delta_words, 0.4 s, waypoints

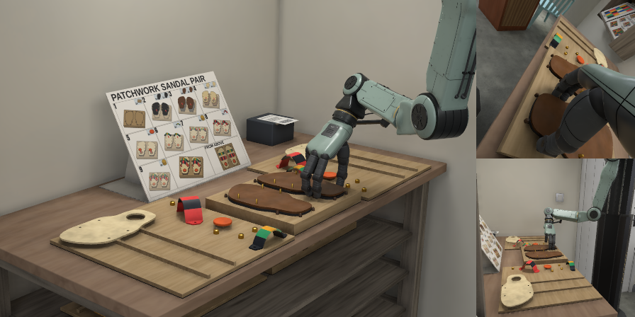R 231 624 1804, -4 100 5, -73 0 -68, 83, tips 20 4 148, 31 104 149, 8 110 150, -14 52 67. Base. Camera 673, 0 29 96, 100 -1 0

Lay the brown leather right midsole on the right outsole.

R down 2 tipaway 0 open 12t500496500i500512500m500504500r500497511 B500500500
